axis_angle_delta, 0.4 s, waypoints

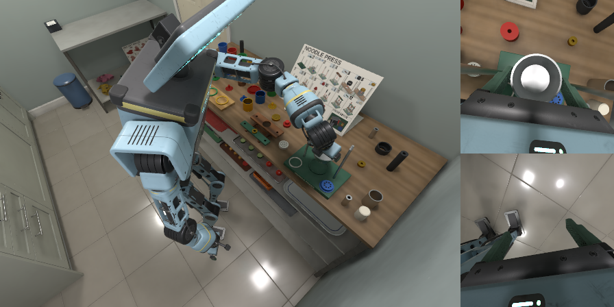R 118 -300 393, 0 0 -100, -2 -100 0, 110. L 595 -17 994, 33 37 -87, 73 -69 -1, 95. Base. Camera 343 -586 1716, -14 58 -80, 99 14 -8

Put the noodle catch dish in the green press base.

right position: 0.0 0.0 0.0
left position: 0.0 -0.1 -5.7; rotation: -0.29 -0.22 -0.93 0.3; gripper: 9.3
base: 0.0 0.0 0.0
